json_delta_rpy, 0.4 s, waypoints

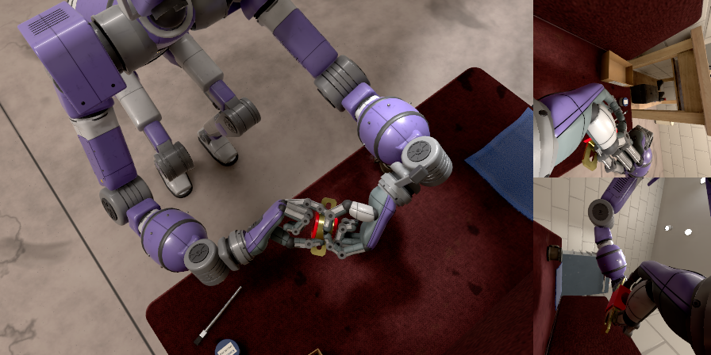R 644 0 167, 74 66 -14, -48 65 58, 24, tips 15 21 124, 16 76 125, 6 45 63, -10 43 56. L 663 -17 206, -55 -83 -5, -67 41 62, 0, tips 18 -36 106, 20 -53 108, 7 -45 62, -10 -44 55. Camera 859 -232 986, -39 24 -89, 61 79 -6

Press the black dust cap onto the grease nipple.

{"right": {"position": {"x": -0.1, "y": 0.4, "z": 0.3}, "rotation": {"roll": -0.1, "pitch": 0.6, "yaw": 0.8}, "grip": 0.09, "thumb": {"thumb_x": 0.7, "thumb_y": 19.6, "thumb_z": -4.9}, "index": {"index_x": 1.7, "index_y": -17.1, "index_z": -3.0}, "middle": {"middle_x": 0.0, "middle_y": 0.0, "middle_z": -0.1}, "ring": {"ring_x": 0.0, "ring_y": 0.1, "ring_z": 0.0}}, "left": {"position": {"x": 2.8, "y": 1.3, "z": -3.4}, "rotation": {"roll": -0.1, "pitch": 0.0, "yaw": 0.1}, "thumb": {"thumb_x": 0.9, "thumb_y": -8.0, "thumb_z": -3.3}, "index": {"index_x": 1.5, "index_y": 10.0, "index_z": -7.2}, "ring": {"ring_x": 0.0, "ring_y": -0.1, "ring_z": 0.1}}}
